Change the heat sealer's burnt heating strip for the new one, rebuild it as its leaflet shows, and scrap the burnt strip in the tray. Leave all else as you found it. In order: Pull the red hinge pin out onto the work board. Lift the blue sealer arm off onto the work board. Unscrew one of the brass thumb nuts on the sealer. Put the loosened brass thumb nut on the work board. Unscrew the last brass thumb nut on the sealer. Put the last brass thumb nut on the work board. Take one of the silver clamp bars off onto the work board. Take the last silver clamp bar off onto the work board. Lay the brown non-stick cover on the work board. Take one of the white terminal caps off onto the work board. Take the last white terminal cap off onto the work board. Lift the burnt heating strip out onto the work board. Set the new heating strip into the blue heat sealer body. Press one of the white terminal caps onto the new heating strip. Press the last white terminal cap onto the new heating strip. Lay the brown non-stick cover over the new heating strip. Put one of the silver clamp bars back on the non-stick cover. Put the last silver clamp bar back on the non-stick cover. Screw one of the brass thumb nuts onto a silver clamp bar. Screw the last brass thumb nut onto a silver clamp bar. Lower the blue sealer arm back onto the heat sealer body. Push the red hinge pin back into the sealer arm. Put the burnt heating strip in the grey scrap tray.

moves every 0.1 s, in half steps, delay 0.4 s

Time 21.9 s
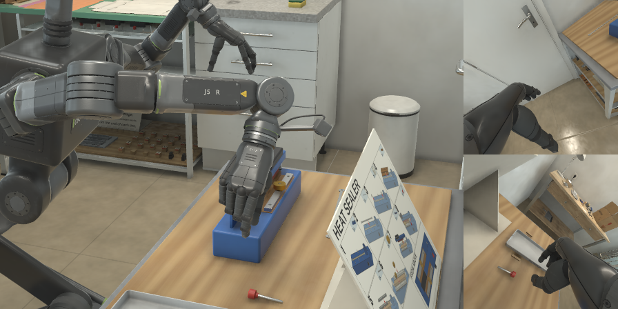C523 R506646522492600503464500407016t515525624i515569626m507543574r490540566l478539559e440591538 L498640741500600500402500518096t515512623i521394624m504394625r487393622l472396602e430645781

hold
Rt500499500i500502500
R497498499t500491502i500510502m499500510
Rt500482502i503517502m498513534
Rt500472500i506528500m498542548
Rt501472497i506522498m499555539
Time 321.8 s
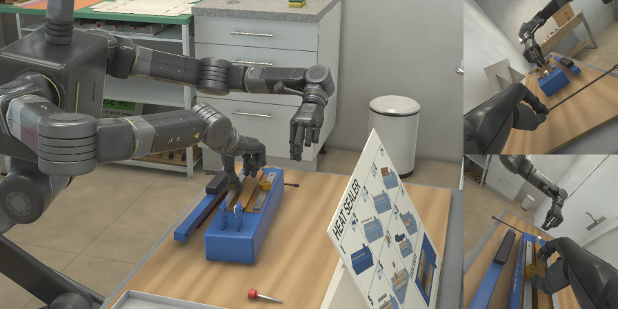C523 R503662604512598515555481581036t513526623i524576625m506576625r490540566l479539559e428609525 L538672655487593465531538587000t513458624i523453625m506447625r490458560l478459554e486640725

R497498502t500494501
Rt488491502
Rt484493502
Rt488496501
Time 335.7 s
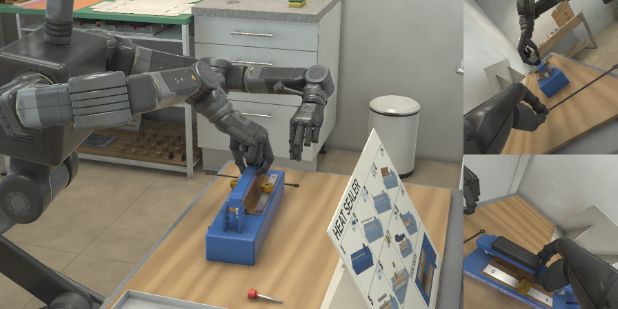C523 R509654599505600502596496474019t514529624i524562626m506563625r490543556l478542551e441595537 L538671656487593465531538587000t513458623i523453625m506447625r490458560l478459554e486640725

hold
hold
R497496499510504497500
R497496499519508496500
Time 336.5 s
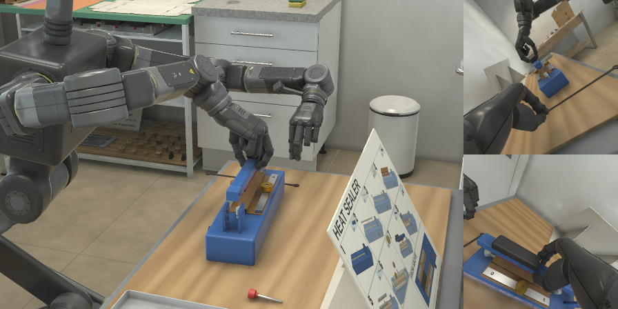C523 R509651599507600506596495472019t515529624i524562626m507563625r490543556l478542551e440594537 L538671656487593464531538587000t513458623i523453625m506447625r490458560l478459554e486640725

hold
hold
hold
R498498501497498499500
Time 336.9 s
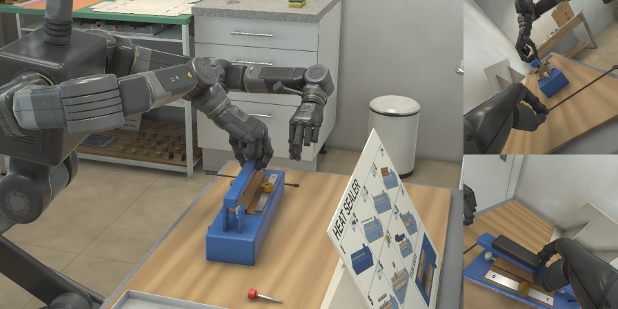C523 R509651599508599511595496469019t515529624i524562626m507563625r490543556l478542551e439595535 L538671656487593465531538587000t513458623i523453625m506447625r490458560l478459554e486640725

R498502501496496498500
R496502500495494499500
R496502500495494499500
R497502499
R500504500e504498502
R498506501e502498503
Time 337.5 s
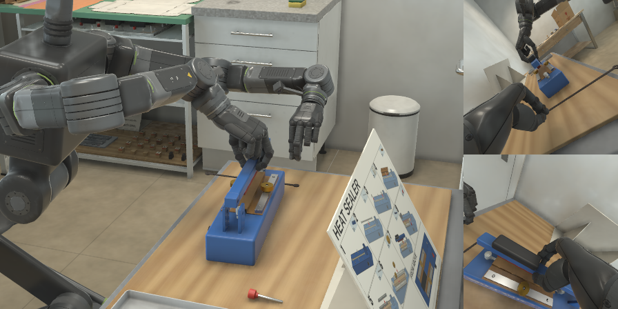C523 R509652599509599509596494471019t515529624i524562626m507563625r490543556l478542551e439595535 L538671656487593464531538587000t513458623i523453625m506447625r490458560l478459554e486640725

R496504500
R494506501
R498510501
R500514500
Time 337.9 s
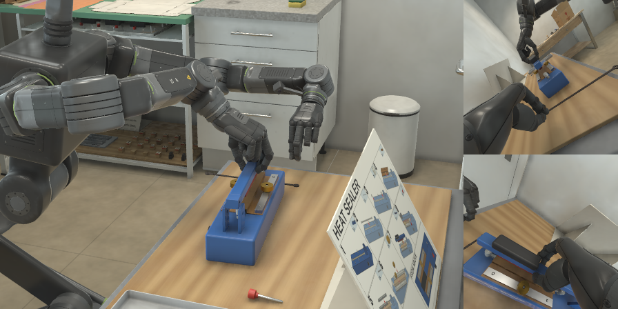C523 R509653599509599508596494473019t515529624i524562626m507563625r490543556l478542551e439596535 L538671656487593465531538587000t513458623i523453625m506447625r490458560l478459554e486640725

R500514500
R498516501 Lt501496499
R497514502
R497508502t503522492
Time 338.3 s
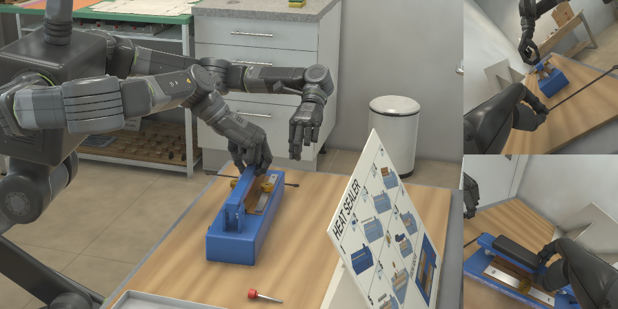C523 R509655599509599507596494473019t515529624i524562626m507563625r490543556l478542551e439596535 L538671656487593464531538587000t513458623i523453625m506447625r490458560l478459554e486640725

hold
hold
hold
hold
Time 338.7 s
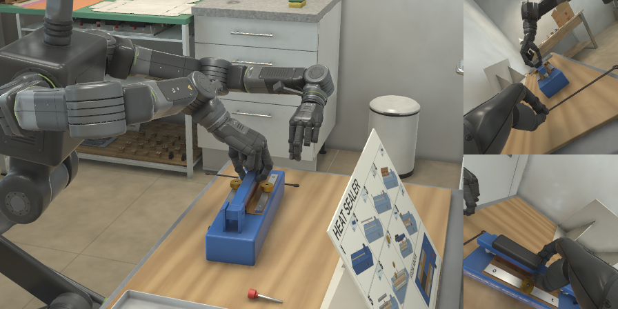C523 R509659599509599508596494473019t515529624i524562626m507563625r490543556l478542551e440598535 L538671656487593465531538587000t513458623i523453625m506447625r490458560l478459554e486640725

Rt501511497i499494498m499495498
Rt500500501i500499500m500499500
Rt500499500i500501500m500501500
R497494499t500499500i500502500m500502500
R497484499t500499499i500502500m500503500
R498470501t500498500i500503500m500503500
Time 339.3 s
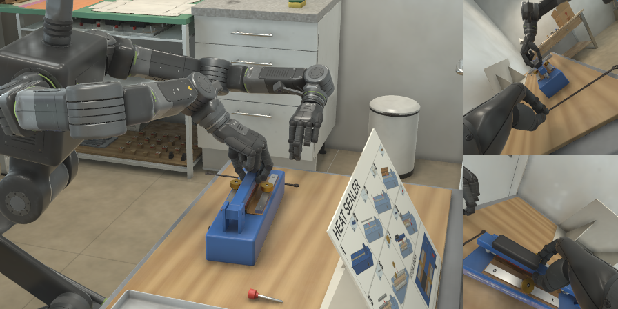C523 R509659599509599508596494473019t514529624i524563626m506563626r490543556l478542551e440598535 L538671656487593464531538587000t513458623i523453625m506447625r490458560l478459554e486640725

R498456501t501494500i500508499m500506500r500498503l500499503
R498448501t501496500m500504500r500499503e490474503
R497452499t501498500i500504499r500498507l501498506
R498460501i500499500r500499504
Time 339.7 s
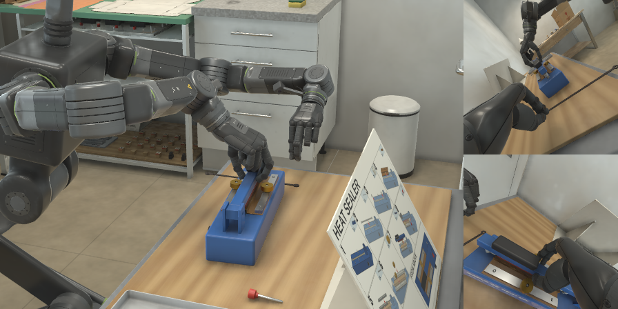C523 R509657599509599508596494473025t514526624i524566626m506566626r490543556l478542551e440598535 L538671656487593465531538587000t513458623i523453625m506447625r490458560l478459554e486640725

R498478501i500498500l500500503
R500490500r500500502l500500502
Rl500500502
Rr500500502l501499502
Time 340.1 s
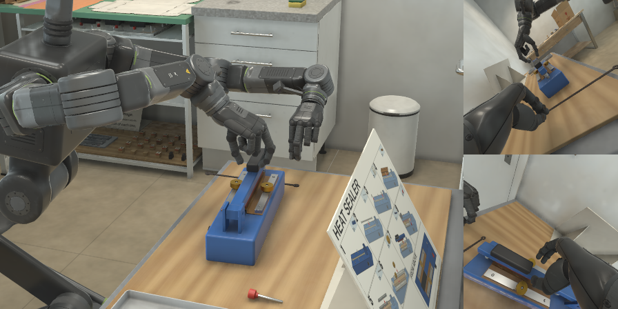C523 R508649599509599508596494473034t515522624i524572625m506571626r490541561l479540555e438594535 L538671656487593464531538587000t513458623i523453625m506447625r490458560l478459554e486640725

Rr500500502
hold
Rr500499501
hold
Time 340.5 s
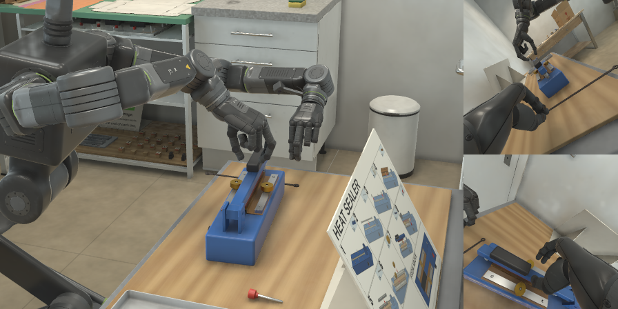C523 R509647599509599508596494473033t515523624i524571625m506571626r490541564l479539559e438593535 L538671656487593464531538587000t513458623i523453625m506447625r490458560l478459554e486640725

hold
Rt500499500i500502500m500500499
Rt500492501i499510502m499492495
Rt500479502i496523502m499478478
Rt500470500i494528500m500474459
Rt500473497i493524496m499482460
Ri498514497m500495476
Rt500493498i497506498m501499490
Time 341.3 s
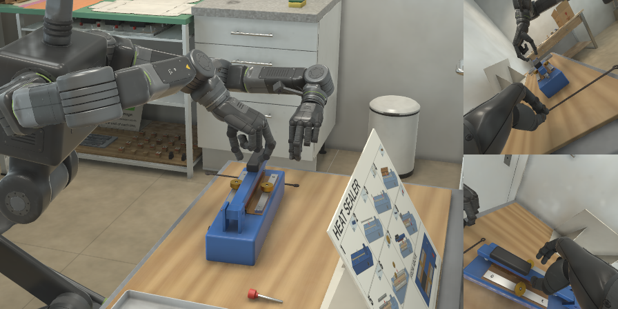C523 R509647599509599508596494473038t515519625i523577627m506566622r490540566l479539559e438593535 L538671656487593464531538587000t513458623i523453625m506447625r490458560l478459554e486640725

Rm501500495
Rm501500496
hold
hold
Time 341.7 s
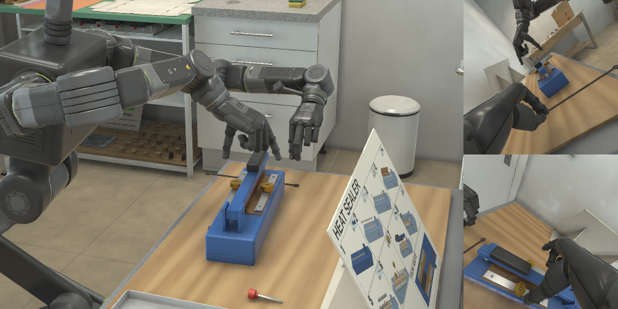C523 R509647599509599508596494473071t515489623i518606624m505543579r490540566l479539559e438593535 L538671656487593464531538587000t513458623i523453625m506447625r490458560l478459554e486640725

R497496476500516500500t500511502i500495502m500500499
R496496449498532501500t500516502i500489502
R494496415497552502500t500516501i500489501e484496489
R494498395498564504500t500511500i500488500e483492491
R494496383499572505500t500510500i500489500
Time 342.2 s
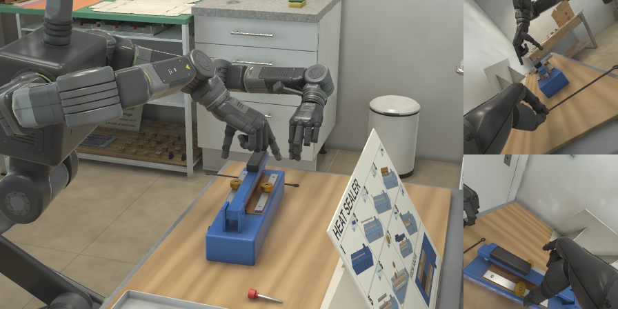C523 R509647599509599508596494473072t515488623i515606624m506543575r490540566l479539559e438593535 L538671656487593464531538587000t513458623i523453625m506447625r490458560l478459554e486640725

R495496378499576505500t500512500i500488500
R495496378499576505500t500513500i500488500
R495498378499576505500t500510500i500489500e495502496
R495498378500576507500t500509500i500488500
